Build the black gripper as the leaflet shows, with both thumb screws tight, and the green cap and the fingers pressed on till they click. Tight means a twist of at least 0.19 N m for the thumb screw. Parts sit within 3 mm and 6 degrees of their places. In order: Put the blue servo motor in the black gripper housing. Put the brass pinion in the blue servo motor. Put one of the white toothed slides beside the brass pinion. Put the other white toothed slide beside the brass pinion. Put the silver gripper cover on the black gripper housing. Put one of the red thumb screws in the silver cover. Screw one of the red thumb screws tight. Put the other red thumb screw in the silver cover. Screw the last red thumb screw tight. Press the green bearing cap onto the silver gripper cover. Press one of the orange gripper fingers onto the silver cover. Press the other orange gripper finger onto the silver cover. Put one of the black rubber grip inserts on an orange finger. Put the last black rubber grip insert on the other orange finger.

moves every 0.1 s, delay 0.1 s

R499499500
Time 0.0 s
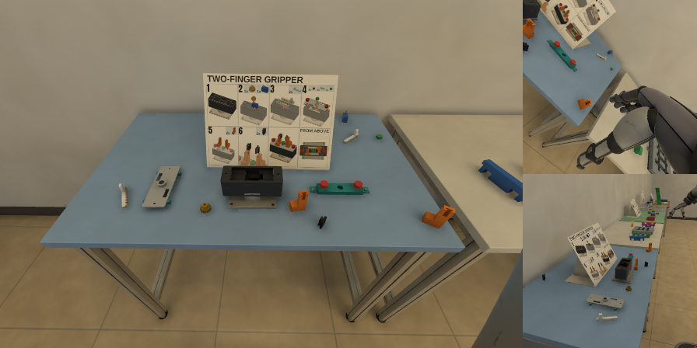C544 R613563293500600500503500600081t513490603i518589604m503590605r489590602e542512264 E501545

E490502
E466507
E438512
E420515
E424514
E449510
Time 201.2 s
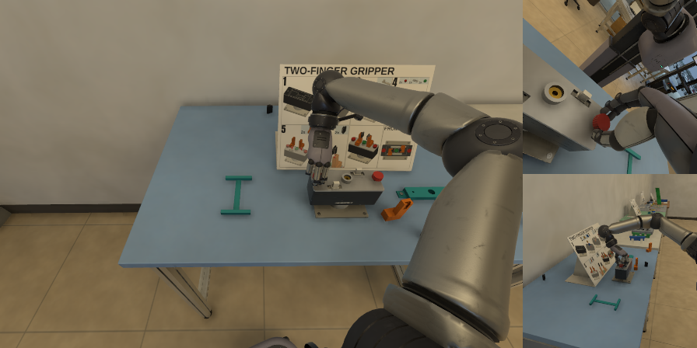C549 R535606341499600500480499402022t513521605i520556605m506557605r492534556e573551303 E480549

R499499499501504499500i499500500m500495500
R499499499501522499500t501508499i499497499m500498500
R500500500500543500500t502518495i498492497m499494497r500500498
R500500500500560500500t502525492i498487496m499491495
R500499499500567501500t502518494i498489496m499492496r500500497
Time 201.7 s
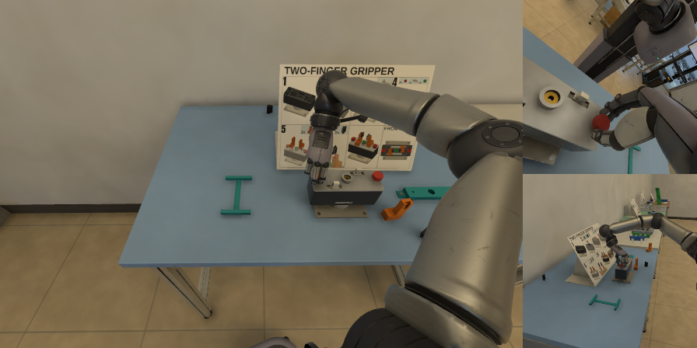C549 R535606341500600500457500410018t512523604i520554606m505554605r492534555e578552299 E480549

R499499499500570500500t503519494i498487496m500490496
R499499499500571501500t504522492i498486495m500489495r500500498
R499499499499571501500t505524491i498485495m500488495r500500498
R498499499500571501500t506525490m499487494r500500498
R498499499500571501500r500500498
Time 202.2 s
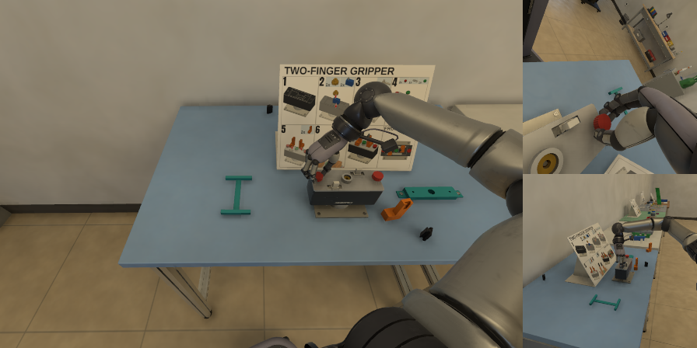C549 R536606342501600500401501483016t510524604i521553605m506554605r492534551e595563283 E480549

R498499499501571501500r500500498e521562466
R498499499501571501500
R499499499501571501500t508525490r500501498
R499498499501568500500
R499498499501562500500
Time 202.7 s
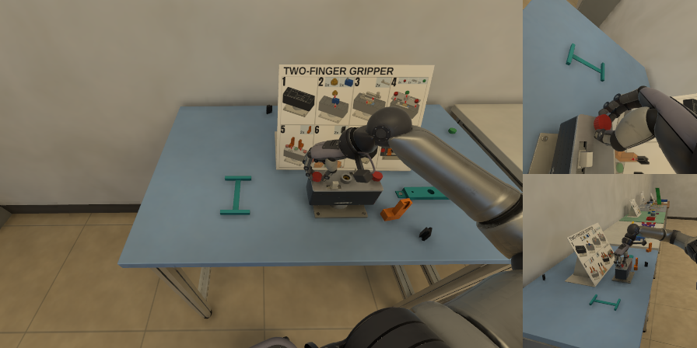C549 R535606341500600499429501570016t510524604i521552605m505553605r492534549e600580273 E480549

R499498499501557500500
R499498499502555500500m500488495r500501499
R499499499501554499500
R499499499501554499500
R499499499501554499500t510525490i496486494m499487494
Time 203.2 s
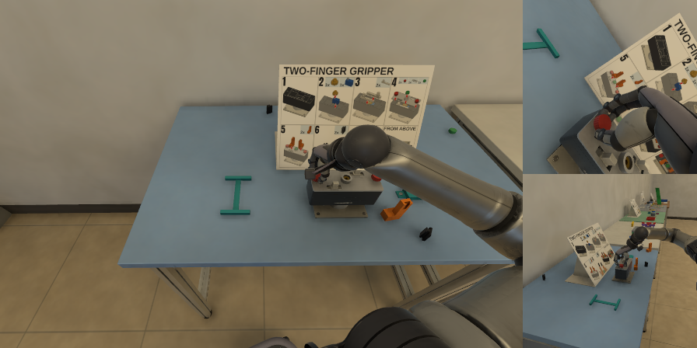C549 R535606341499600499491501600016t509524604i521552605m505554605r492536547e599575276 E480549

R499498499501554499500
R499498499501554499500
R500498499500554499500t513525490
R500498498500554498500
R500498498500552498500e458460526
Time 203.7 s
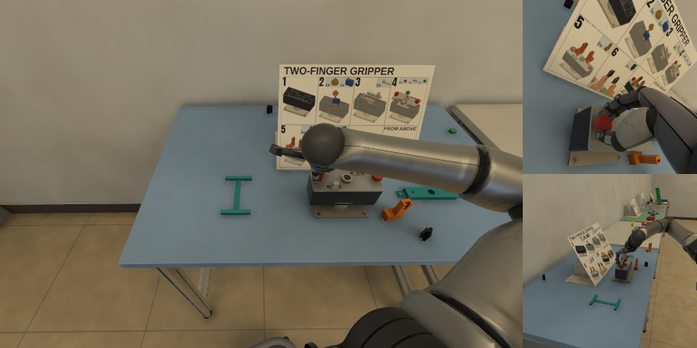C549 R535606342498600500565501576016t507525603i520551605m505554605r492536547e587554291 E480549

R499498498500539498500t516526490m499486494
hold
hold
Rt519526489m500485493
hold
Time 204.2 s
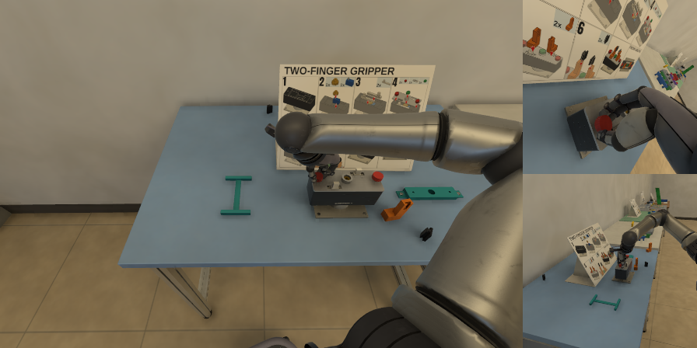C549 R535606342500600500589500545015t506525603i521551605m504555605r492536547e579546295 E480549

hold
Rt512520493i497489496m499488495
Rt505507499i499496499m499496499
Rt500499500i500501500m499501500
R500498497500500500500t501498500i500502500m500502500
Rt501497500i500504500m500503500
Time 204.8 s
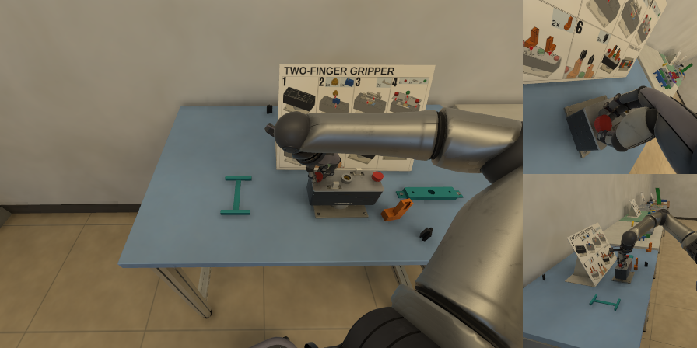C549 R535606342500600500590500544017t505525603i521552605m504556606r492536547e578546296 E480549

R500499498t501496500i500504500m500503500
Rt504493501i500507500m501506500r500499504
Rt505495501i499507500m501503500
Rt505497501i499504500r500499504
Rt504499501r500499505
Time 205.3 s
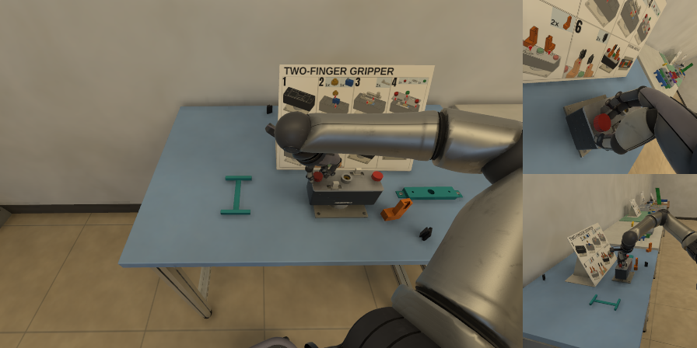C549 R535606342500600500590500544031t509518604i521561605m505562606r492535551e579546296 E480549

R500498499t502500500i499499500
R499490499t502500500e498491496
R499482499e497484493
R499476499r500500501
R499476499
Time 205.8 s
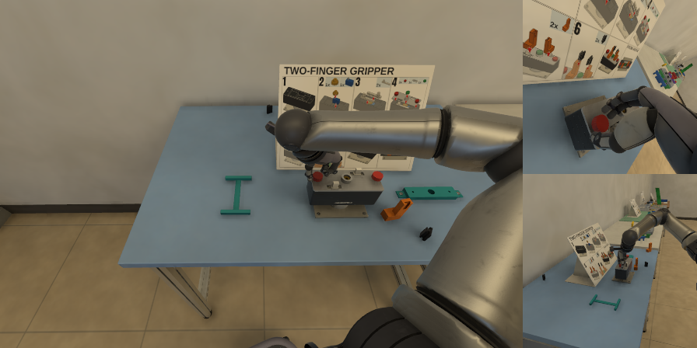C549 R535604341500600500590500544031t512517605i520561605m505562606r492534555e578544295 E480549

R500483499
R500490500
hold
R499498499
hold
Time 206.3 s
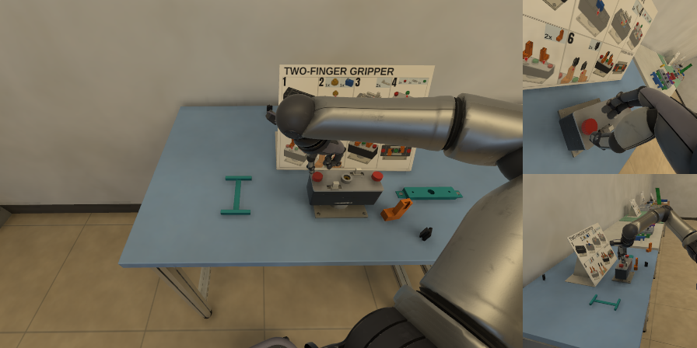C549 R535598342500600500590500544031t513517605i520561605m505562606r492534555e578541293 E480549

hold
hold
hold
B500495500
B499486500
B498476500
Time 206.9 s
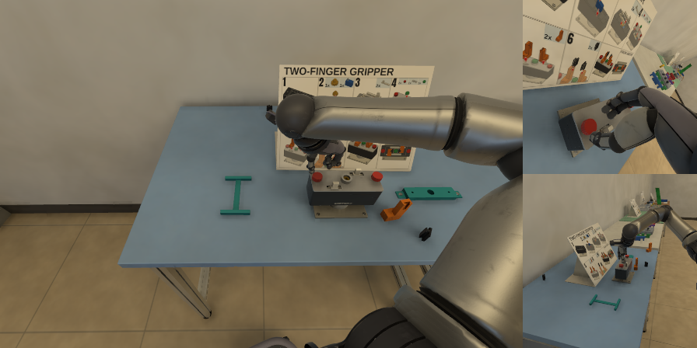C549 R535597342500600500590500544031t513517605i520561605m505562606r492534555e578541293 E480549

B497466500
R502500500 B497457500
B496449500
B496442499
B495436499
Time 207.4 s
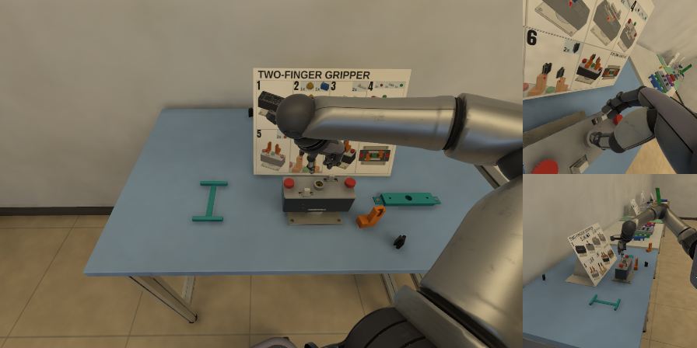C549 R535598342500600500590500544031t513517605i520561605m505562606r492534555e576541292 E480549

B495432499
B495430500
B495428500
B495428500
B495430499
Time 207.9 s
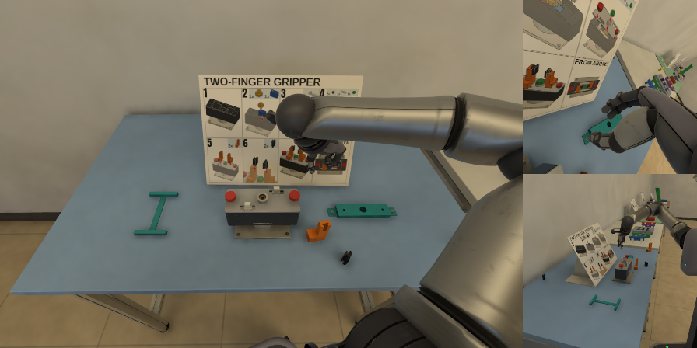C549 R535598342500600500590500544031t513517605i520561605m505562606r492534555e578541293 E480549

B495434499
B495438499
B496444500
B497451500
B497460500
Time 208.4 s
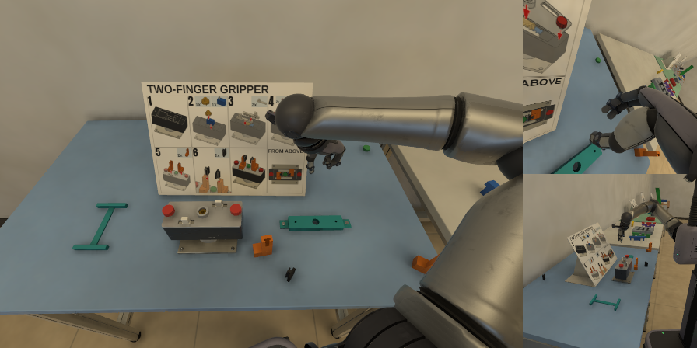C549 R535598341499600500590500544031t513517605i520561605m505562606r492534555e575541292 E480549

B497469500
B498479500
B500489500
hold
hold
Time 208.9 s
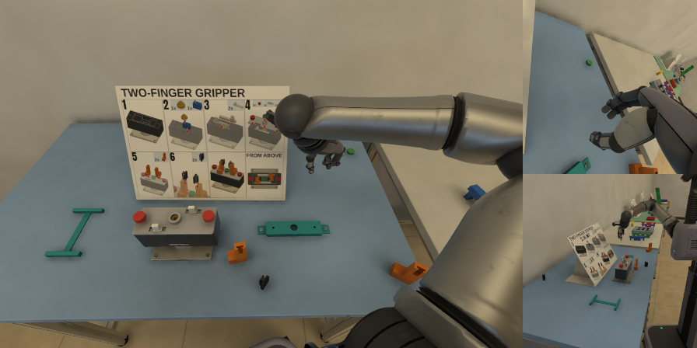C549 R534598341500600500590500544031t513517605i520561605m505562606r492534555e577541293 E480549

hold
hold
hold
hold
hold
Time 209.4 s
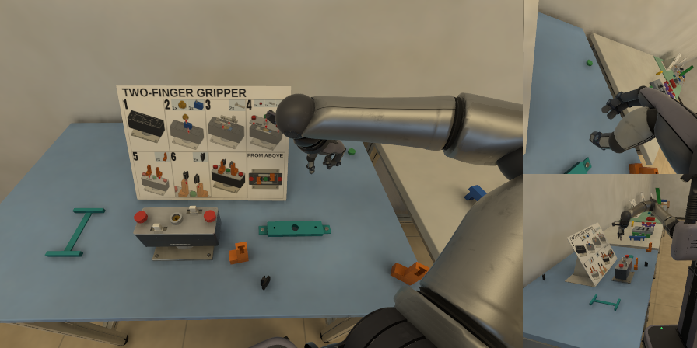C549 R535598342500600500590500544031t513517605i520561605m505562606r492534555e578541293 E480549

R506504508500497500500t500498500i500502500m500502500
R515509518500493500500
R527517532500489500500i500502500
R535522543500485500500
R541526549500483500500
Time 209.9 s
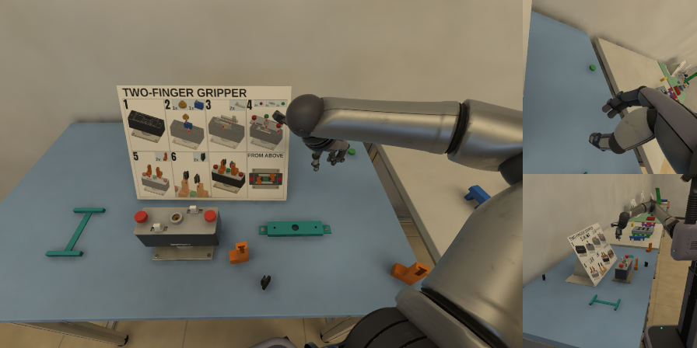C549 R542602350499600500585501553035t512516605i520563605m505564606r492534555e582545292 E480549

R544527552501482499500
R545528553501481499500e513525499
R545528553501481499500
R545528553501481499500
R545528553501481500500
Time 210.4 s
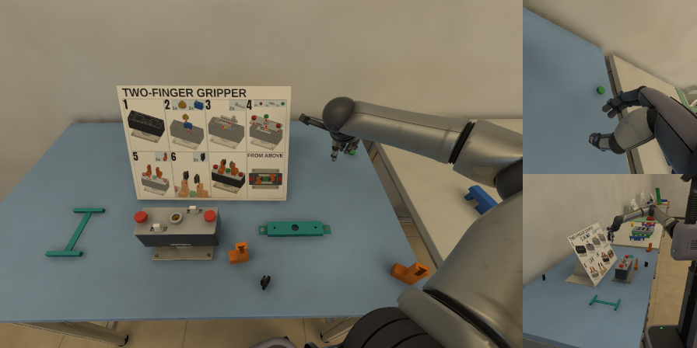C549 R559613370500600499569501572035t512516605i520563605m505564606r492534555e586554292 E480549

R544527553501481500500
R541526549501482500500
R533525539502486499500
R523522527502490499500
R512515515
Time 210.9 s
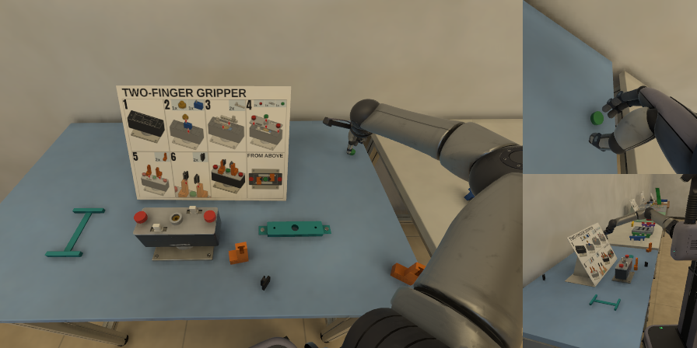C549 R574624388500600499552501585035t512516605i520563605m505564606r492534555e582558297 E480549

R505508507
hold
hold
hold
R501503500500500501500
R503506500
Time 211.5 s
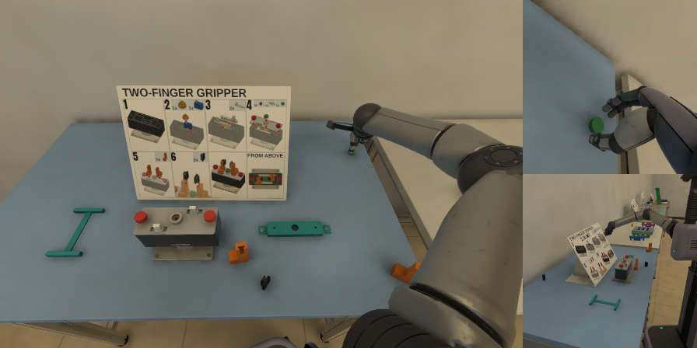C549 R576626390500600500550500586035t512516605i520563605m505564606r492534555e581559299 E480549

R503510500
R502511499
R500509499
hold
hold
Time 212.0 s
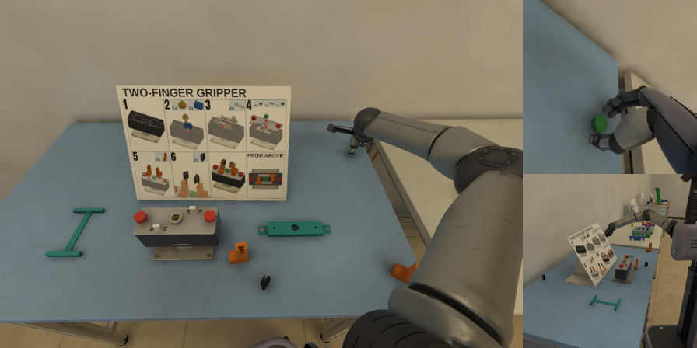C549 R577630390499600500550500586035t512516605i520563605m505564606r492534555e580560300 E480549

R499500499t500505500i500496500m500495500
Rt500506500i500495500m500494500
Ri500495500
Rt500505500i500495500m500494500
Rt500504500i500495500m500494500
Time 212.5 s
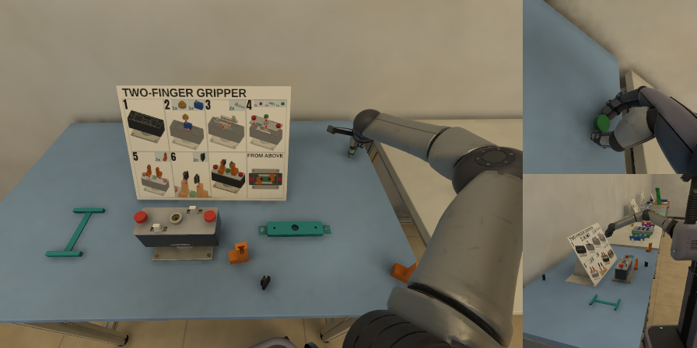C549 R577631390499600500550500586025t513521605i520558605m505558606r492534555e580560300 E480549

Rt500504500i500495500m500494500
Rt500499500i500495500
Rt500503499i500498500m500497499
Rt501511497i499496498m500495497r500500498
Rt502519494i499494497m499493496
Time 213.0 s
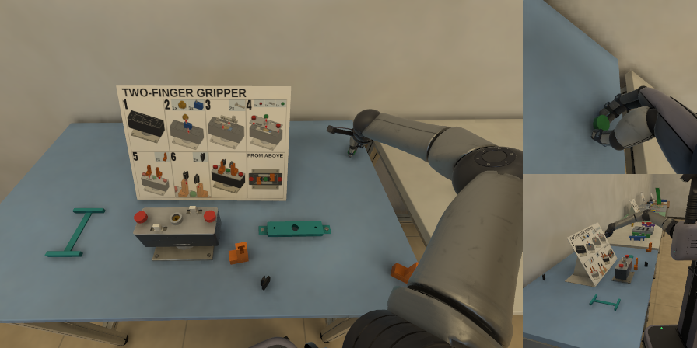C549 R576631390499600500550500586019t513521605i520553606m505553606r492534555e580560300 E480549

Rt502520493i499493497m499492496r500500497
Ri499492498m499491497
Rt501518495r500500498
Ri498491497m500491496r500500498
Rt501517495i498490497r500500498
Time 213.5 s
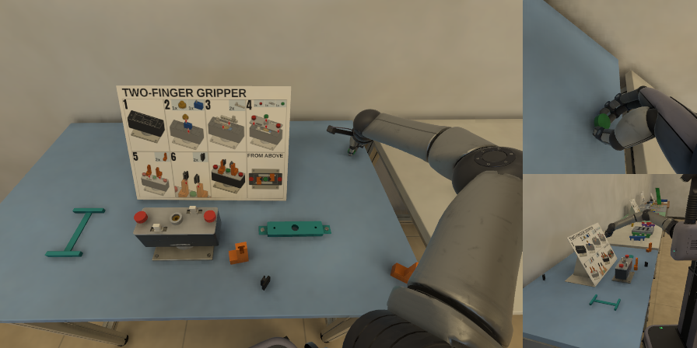C549 R576631390499600500550500586016t513525604i520554605m504553606r492534552e580560300 E480549

hold
Rr500500498
R499497499
R497488498
R493477495t501518494i499491497m500492497r500501498e507497493
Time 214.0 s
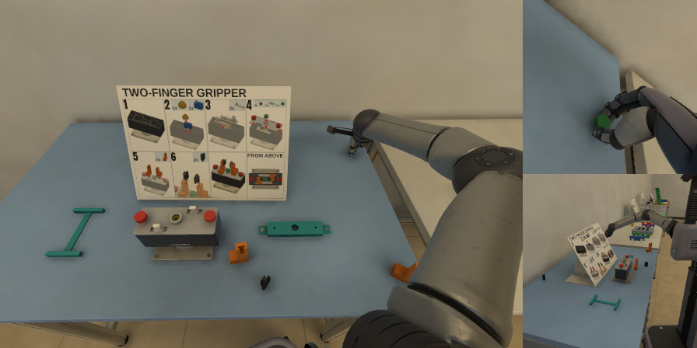C549 R576630390499600500550500586016t513524604i520554605m505552605r492534549e581560299 E480549

R483467489500499500500e510492488
R472462482500498500500e512490485
R462460475e512488484
R454459470500497500500r500501499
R450460467
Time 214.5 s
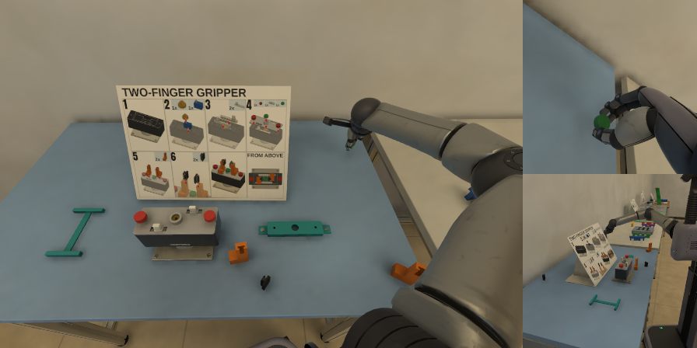C549 R569619386499600500549500587016t513524604i520554605m505553605r492535548e584557295 E480549

R449460467500497500500
R448460467
R448460467500497500500
R448460466499497500500
R448460466499497500500
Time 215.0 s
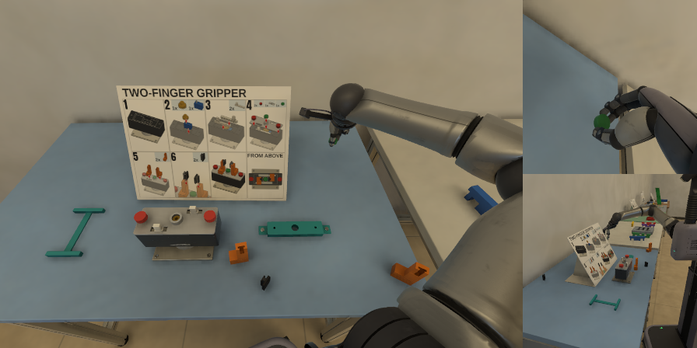C549 R548602372499600501546500589016t513524604i520554605m505553605r492536547e585549291 E480549

R448460466499497500500e486477501
R448461467
R447464466500497500500
R446469465500497500500
R443480463500497500500
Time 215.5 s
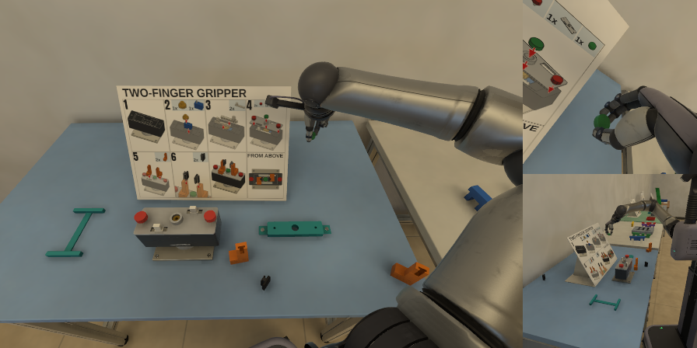C549 R529589361499600500543500590016t513524604i520553605m505553605r492536547e580542292 E480549

R441491462499497499500e469476507
R440502462499497500500e465480509
R440510462499497500500e462482511
R440514461500497500500e458483510
R440515461500496500500e454484510
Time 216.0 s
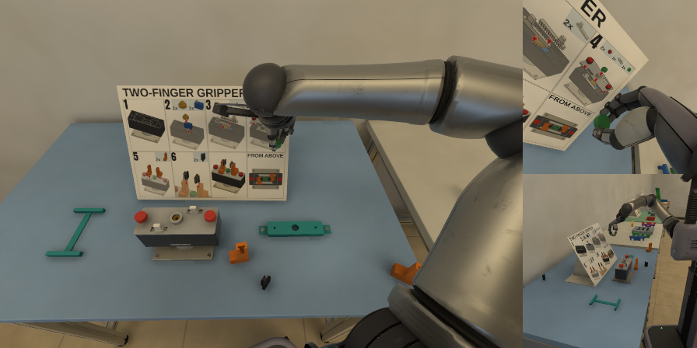C549 R504585345500600500539500592016t513524604i520553605m505553605r492536547e564530295 E480549

R440515461500496500500e450486509
R440515461e447488508
R440516461500497500500e444490506
R440516461500497500500e441493504
R440516462500496500500e440496501
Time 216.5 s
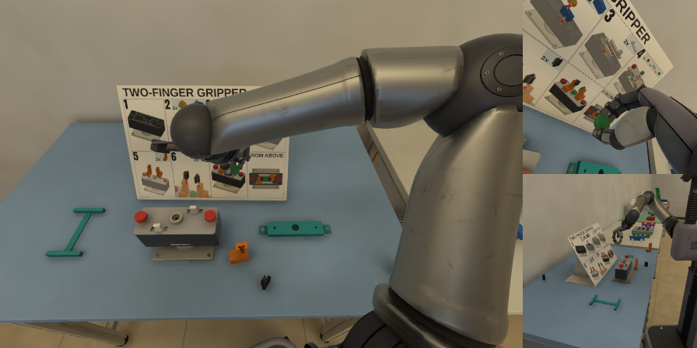C549 R483591332500600500535500594016t513524604i520553605m505553605r492536547e547526298 E480549

R440515462e440500499
R443515464500497501500
R449516466499497501500
R461517474
R474517482
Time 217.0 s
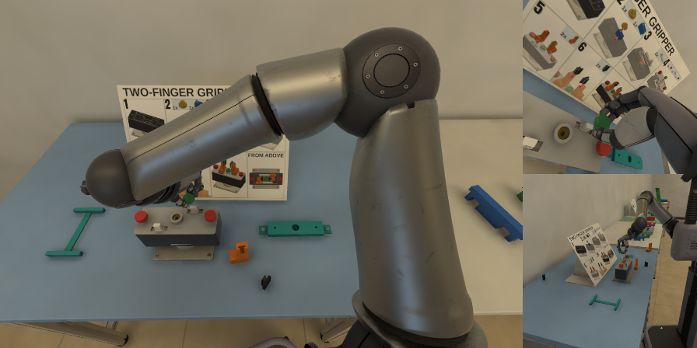C549 R459598317500600500531500595016t513524604i520553605m505553605r492536547e521526297 E480549

R486513491
hold
hold
R499500499
hold
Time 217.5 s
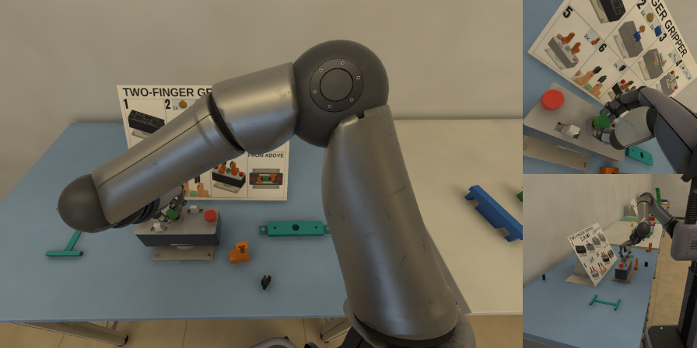C549 R454602313500600500530500595016t513524604i520553605m505553605r492536547e516527297 E480549

hold
R501500501
R502501502501500499500
R502502502
R501504501
R500505500e499504504
R500505499
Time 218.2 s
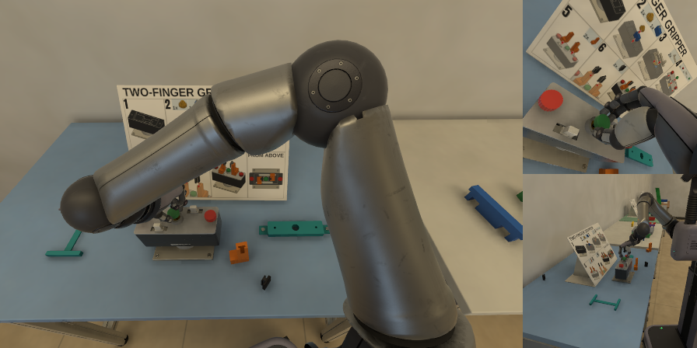C549 R454603314500600500530499595016t513524604i520553605m505553605r492536547e516527297 E480549

R500505499
R500505499
hold
hold
hold
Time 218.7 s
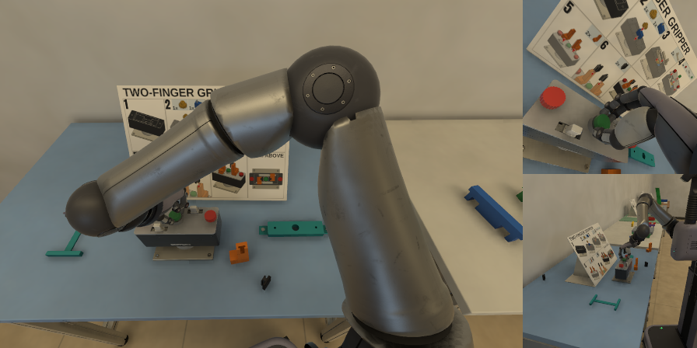C549 R454605314500600501530499595016t512524604i520553605m505553605r492536547e515529298 E480549

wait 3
R500500499
hold
hold
R500503499
R500506499
R500508499
R500510499
R500510499
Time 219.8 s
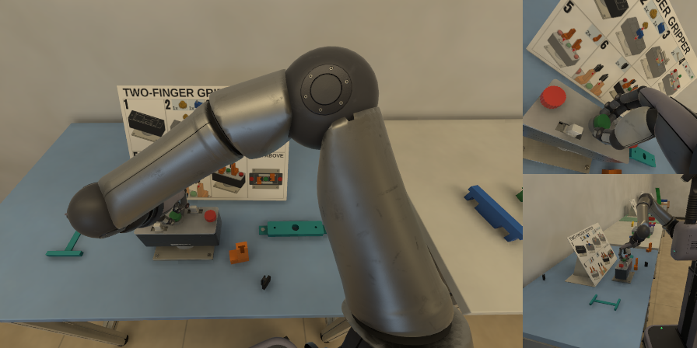C549 R454605314500600501530499595016t512524604i520553605m505552604r492536547e515529298 E480549

hold
hold
hold
R500506498
R499504498
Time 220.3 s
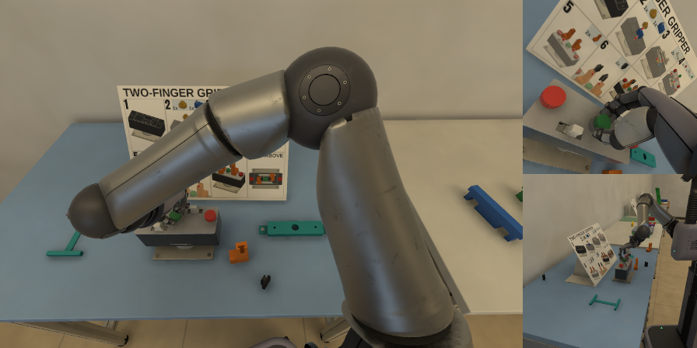C549 R454606315500600502530498595016t512524604i520553605m505552604r492536547e515529298 E480549

R499501498
R500499498
R500499498
R500499499m500490496
hold
hold
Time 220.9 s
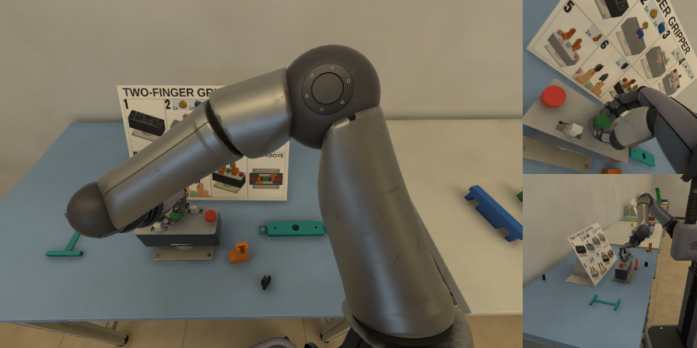C549 R455605314500600501530499595016t512524604i520553605m505553605r492536547e515528297 E480549

R499499499
R499498499
hold
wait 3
R500497499
R500495499
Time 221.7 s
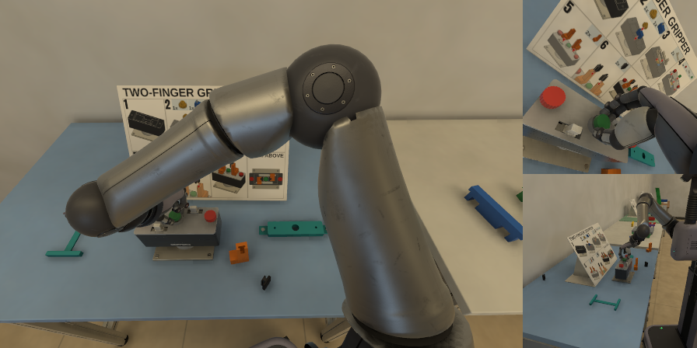C549 R455605314500600500530499595016t512524604i520553605m505553605r492536547e515528297 E480549

R500497499
R500502499
R500507499
R500510499
R500511499e497506504
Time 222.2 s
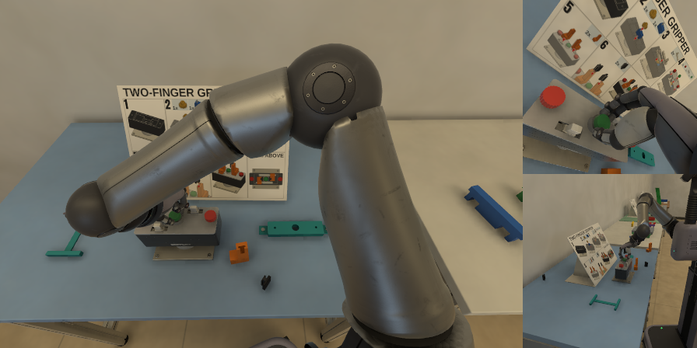C549 R455605314500600501530499595016t512524604i520553605m505553605r492536547e515528297 E480549

R499511499
R499512499
Rt502518494m500491498
hold
R499510498
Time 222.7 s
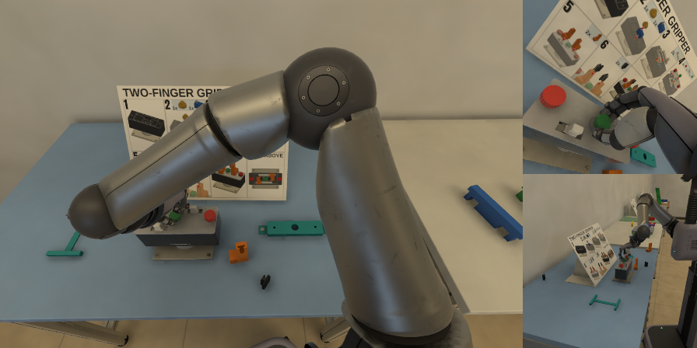C549 R454606315500600502530498595016t513524604i520553605m505552603r492536547e514529298 E480549

R499507498
R499504498
R499501499
R499498499
hold
R499499499
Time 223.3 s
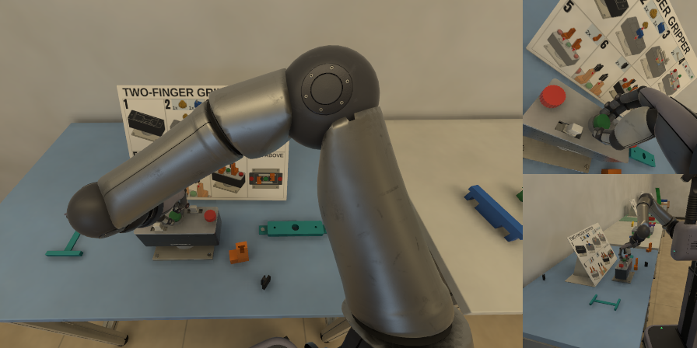C549 R455605314501600501530499595016t513524604i520553605m506552605r492536547e515528298 E480549

hold
hold
R499499499
Rm499490495
hold
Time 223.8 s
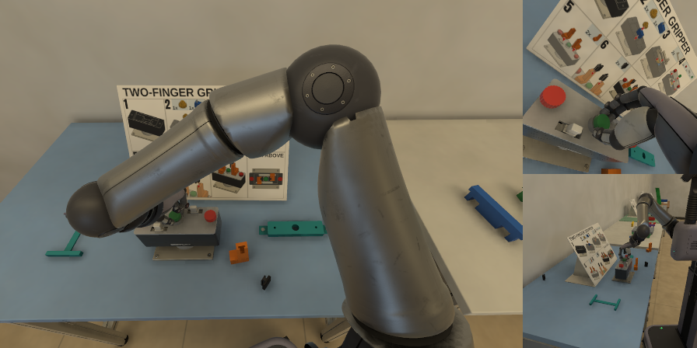C549 R455605314500600500530499595016t513524604i520553605m506553605r492536547e515528297 E480549

hold
R500496499
R500494499
R500496499
R500502499
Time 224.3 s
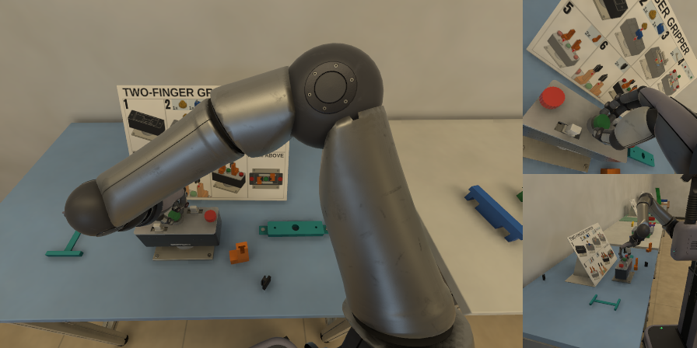C549 R455604314500600500530499595016t513524604i520553605m505552605r492536547e516528297 E480549

R500507499
R500511499
R499512499e497506505
R499513499
R499513499
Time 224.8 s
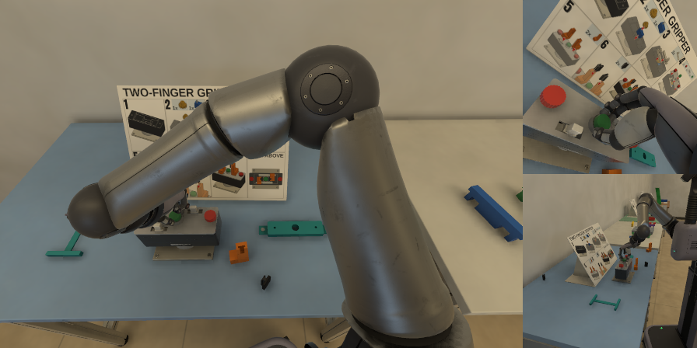C549 R454606314500600501530499595016t513524604i520553605m505552603r492536547e514529298 E480549

Rm500492498
hold
hold
R499508498
R499504498
R499500498
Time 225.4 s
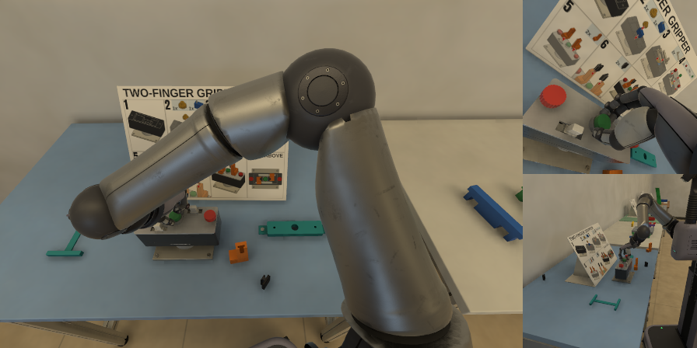C549 R454606315500600502530498595016t513524604i520553605m505552602r492536547e514529299 E480549

R499498498
R499497499
hold
hold
hold
